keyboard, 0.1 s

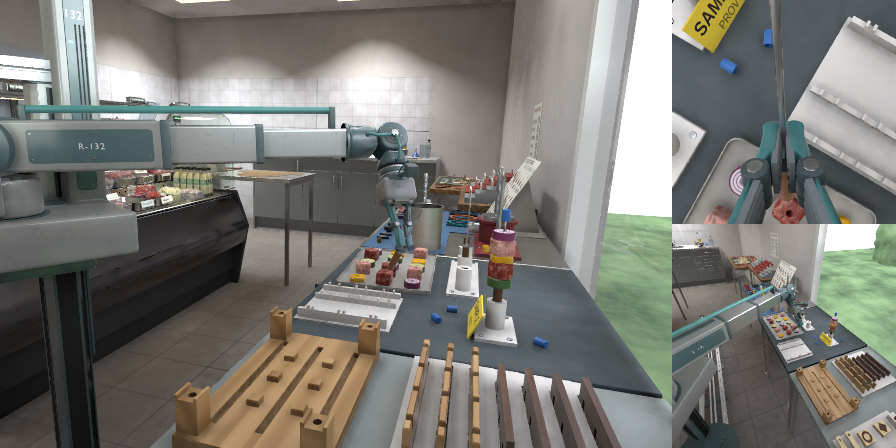R 148 218 915, 13 87 -47, -96 0 -27, 2. Base. Camera 1167, 1 20 98, 100 -3 0

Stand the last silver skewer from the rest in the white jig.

> d12 r5 w4 k3 q2 l1 x2
